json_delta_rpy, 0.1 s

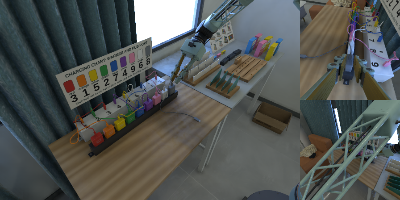R 900 5 138, 0 75 -66, 100 0 0, 25. Camera 370 715 744, 55 -51 -66, -69 -72 -2

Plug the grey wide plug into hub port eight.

{"arm": {"position": {"x": 0.1, "y": -9.0, "z": 8.0}}}
